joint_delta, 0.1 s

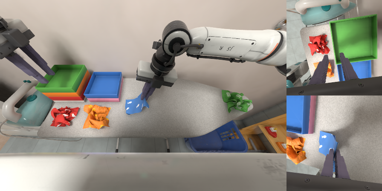R joints 92 29 -88 112 -85 76 -97, 386 -5 985, 0 28 -96, 0 -96 -28, 6. L joints 112 69 -94 102 -79 105 -56, 419 379 1081, 0 0 -100, 100 0 0, 35. Torso joints 385. Base. Head 0 55. Camera 142 0 1343, 57 0 -82, 0 -100 0

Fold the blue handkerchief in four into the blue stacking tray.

R479537490521481484482501 B500500500 E500500
